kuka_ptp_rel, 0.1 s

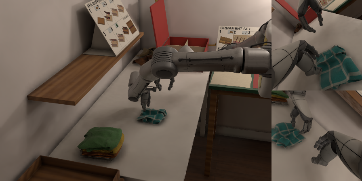R joints 36 44 -50 117 26 -74 52, 626 -153 103, 3 1 -100, 96 28 3, 35, tips 14 26 134, 25 76 136, 7 76 135, -11 76 131. L joints 86 30 -124 67 -4 25 91, 682 3 53, 0 0 -100, -18 98 0, 38, tips 14 -23 134, 25 -78 136, 6 -78 136, -11 -79 131. Torso joints 744. Base. Camera 125 1362 888, 37 -82 -45, -92 -39 -4

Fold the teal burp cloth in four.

R: GRIP(34.0)
L: PTP_REL {A1 -0.69, A2 -0.58, A3 0.09, A4 -1.03, A5 0.14, A6 0.17, A7 -0.38}
